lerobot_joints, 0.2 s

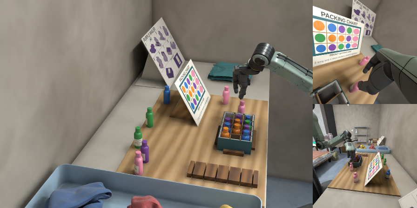R joints 38 3 114 -35 -95 53, 373 -369 147, 0 -5 -100, -19 -98 5, 17, tips 20 31 149, 21 81 150, 8 53 90, -13 48 80. Torso joints 718. Base. Camera 1314 937 908, -35 -82 -46, -92 39 0
{"j1.pos": 38.1, "j2.pos": 2.8, "j3.pos": 114.4, "j4.pos": -34.7, "j5.pos": -95.1, "j6.pos": 53.0, "grip.pos": 14, "thumb_x.pos": 19.6, "thumb_y.pos": 31.3, "thumb_z.pos": 148.6, "index_x.pos": 20.7, "index_y.pos": 81.1, "index_z.pos": 150.4, "middle_x.pos": 8.2, "middle_y.pos": 52.8, "middle_z.pos": 89.7, "ring_x.pos": -13.4, "ring_y.pos": 48.5, "ring_z.pos": 79.6, "t1.pos": 718.2, "forward.pos": 0.0, "left.pos": 0.0, "turn_left.pos": 0.0}

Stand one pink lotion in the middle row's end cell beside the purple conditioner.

{"j1.pos": 43.3, "j2.pos": 7.4, "j3.pos": 108.3, "j4.pos": -35.6, "j5.pos": -94.1, "j6.pos": 54.1, "grip.pos": 14, "thumb_x.pos": 19.5, "thumb_y.pos": 31.4, "thumb_z.pos": 148.6, "index_x.pos": 20.7, "index_y.pos": 81.8, "index_z.pos": 150.4, "middle_x.pos": 8.2, "middle_y.pos": 52.9, "middle_z.pos": 89.8, "ring_x.pos": -13.4, "ring_y.pos": 48.2, "ring_z.pos": 79.4, "t1.pos": 718.2, "forward.pos": 0.0, "left.pos": 0.0, "turn_left.pos": 0.0}
